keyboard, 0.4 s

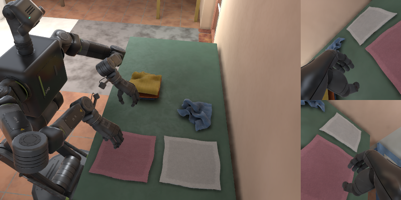R -150 926 729, 0 100 0, 97 0 -23, 37, tips 15 21 125, 21 73 125, 4 73 125, -13 74 122, -28 76 110. L -95 925 965, 0 100 0, -97 0 23, 38, tips 15 -20 124, 21 -73 125, 4 -74 125, -12 -74 122, -27 -76 109. Base. Camera 1878, 1 68 73, 100 -2 0

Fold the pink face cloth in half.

B 24 -79 2.9
